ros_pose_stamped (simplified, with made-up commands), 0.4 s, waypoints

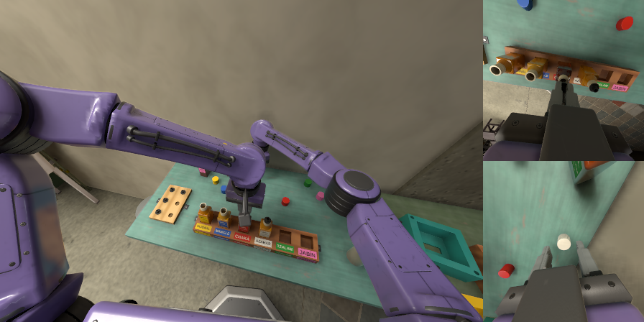R 628 -26 802, 0 0 -100, 93 36 0, 50. L 361 16 907, 0 0 -100, -15 -99 0, 10. Base. Head 5 46. Camera 130 7 1360, 69 6 -72, 9 -100 0
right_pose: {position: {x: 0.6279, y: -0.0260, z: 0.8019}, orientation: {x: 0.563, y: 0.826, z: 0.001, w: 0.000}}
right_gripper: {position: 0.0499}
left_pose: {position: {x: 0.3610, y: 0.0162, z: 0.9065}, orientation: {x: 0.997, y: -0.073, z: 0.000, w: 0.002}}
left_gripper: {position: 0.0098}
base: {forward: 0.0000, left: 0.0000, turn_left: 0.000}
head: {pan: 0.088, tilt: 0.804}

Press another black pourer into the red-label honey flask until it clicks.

right_pose: {position: {x: 0.6296, y: -0.0264, z: 0.7728}, orientation: {x: 0.564, y: 0.826, z: 0.001, w: 0.001}}
left_pose: {position: {x: 0.3610, y: 0.0169, z: 0.8970}, orientation: {x: 0.997, y: -0.073, z: 0.001, w: 0.002}}
left_gripper: {position: 0.0069}
head: {pan: 0.090, tilt: 0.804}
